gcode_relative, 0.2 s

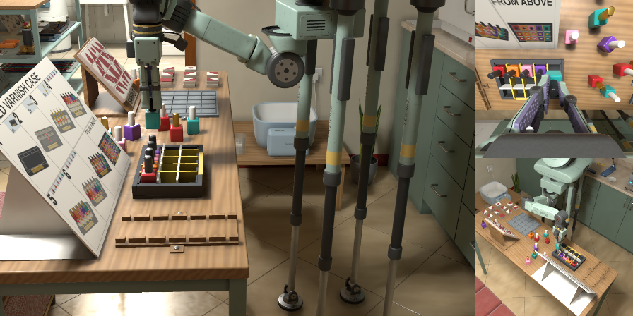R 639 326 157, 0 0 -100, -19 -98 0, 15. Base. Camera 737 1594 562, -21 -89 -40, -97 23 1

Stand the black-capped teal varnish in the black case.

G91 G1 X-1.1 Y-0.7 Z-8.3 A0.0 B0.0 C0.0 S7.1
